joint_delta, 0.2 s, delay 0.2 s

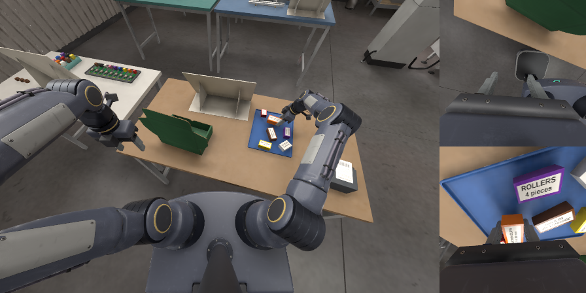R joints 26 67 4 45 -3 60 89, 639 -376 47, 14 30 -94, -91 41 0, 43. L joints 5 -12 -1 117 -21 74 -1, 290 308 331, 0 0 -100, -1 -100 0, 65. Torso joints 579. Base. Head 0 60. Camera 40 -1 775, 50 0 -87, 0 -100 0

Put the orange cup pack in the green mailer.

R448382520560474621392490 B500500500
